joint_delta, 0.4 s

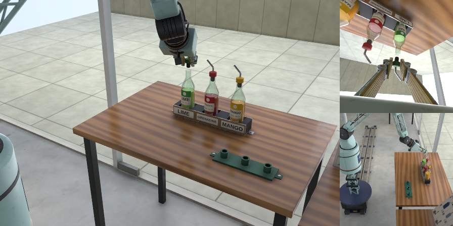R joints 15 42 119 -47 -38 17, 924 -81 258, 74 27 -61, -34 94 0, 29. Torso joints 220. Base. Camera -280 -825 747, 73 51 -46, 57 -82 -1

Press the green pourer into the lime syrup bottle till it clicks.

R500503500502500497492 B500500500
